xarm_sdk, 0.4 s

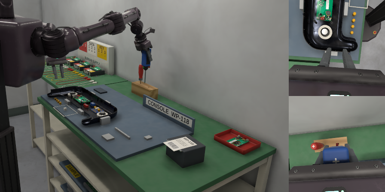R 700 -451 256, 33 -26 -91, -61 -80 0, 42. L 506 42 130, -20 -28 -94, -81 58 0, 30. Base. Camera -1024 -943 664, 90 26 -34, 29 -95 4
right.set_servo_cartesian([700.2, -451.2, 255.8, 179.9, -24.9, -37.3])
right.set_gripper_position(323)
left.set_servo_cartesian([506.2, 42.5, 130.4, 180.0, -19.8, -125.7])
left.set_gripper_position(231)
base.move(0.0, 0.0, 0.0)

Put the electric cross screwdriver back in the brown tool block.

right.set_servo_cartesian([726.0, -468.1, 242.8, 179.7, -25.4, -37.3])
right.set_gripper_position(247)
left.set_servo_cartesian([505.8, 42.8, 130.3, 180.0, -19.9, -125.7])
base.move(-0.1, -0.2, 0.0)
